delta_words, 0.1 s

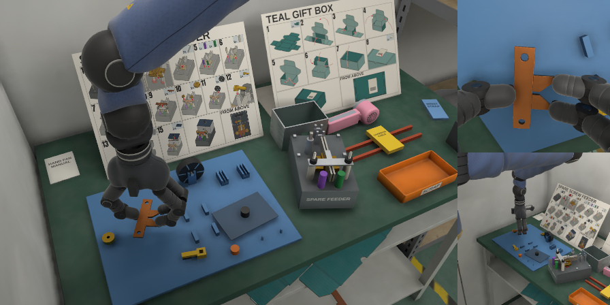R -161 671 514, 0 100 0, 100 0 -6, 34, tips 0 -30 159, 15 27 160, -15 27 160. Base. Camera 734, 0 69 73, 100 0 0

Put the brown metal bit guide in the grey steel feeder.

R right 4 up 29 away 1 cw 3 close 15t500503499i500498499m500498499 B500500500
